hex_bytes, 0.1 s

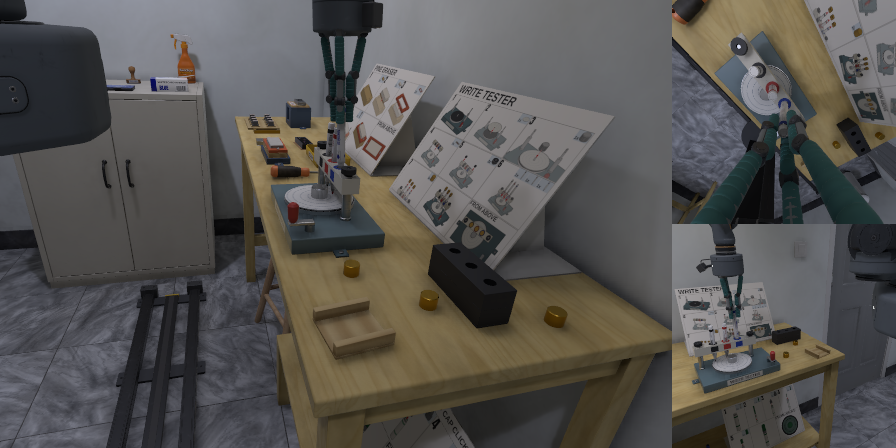R 18 134 767, 5 100 -3, 92 -4 38, 15. Base. Camera 348, 2 42 91, 100 -6 0

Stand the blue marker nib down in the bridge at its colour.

7FC7FF821800800800ECB800800800
